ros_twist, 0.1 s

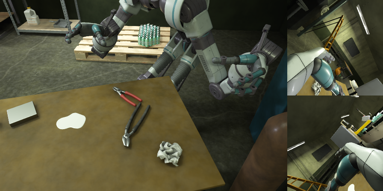R 623 96 259, 48 87 -5, 84 -45 30, 119, tips 21 -14 152, 30 130 154, 6 130 155. L 402 639 282, 88 -47 -1, -47 -88 3, 119, tips 21 13 152, 30 -130 154, 6 -130 154. Camera 951 914 675, -46 -60 -66, -78 62 -2

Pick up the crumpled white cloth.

right_twist: {linear: {x: -0.001, y: 0.001, z: -0.002}, angular: {x: 0.00, y: 0.00, z: 0.01}}
right_gripper: {position: 0.119}
right_thumb: {thumb_x: 0.000, thumb_y: 0.000, thumb_z: 0.000}
right_index: {index_x: 0.000, index_y: 0.000, index_z: 0.000}
right_middle: {middle_x: 0.000, middle_y: 0.000, middle_z: 0.000}
left_twist: {linear: {x: 0.004, y: -0.003, z: 0.000}, angular: {x: 0.00, y: 0.00, z: -0.01}}
left_gripper: {position: 0.119}
left_thumb: {thumb_x: 0.000, thumb_y: 0.000, thumb_z: 0.000}
left_index: {index_x: 0.000, index_y: 0.000, index_z: 0.000}
left_middle: {middle_x: 0.000, middle_y: 0.000, middle_z: 0.000}
